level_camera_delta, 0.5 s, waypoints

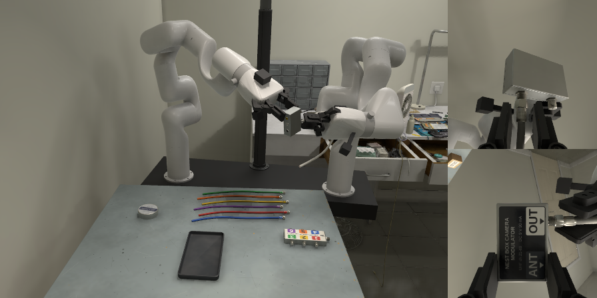R 167 295 998, 65 41 -64, 75 -21 62, 44. L 248 336 1017, -98 -12 -16, 19 -83 -52, 20. Camera 665, 0 38 92, 100 0 0

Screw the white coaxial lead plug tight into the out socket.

R500500500500500500490 L496488499432519445480
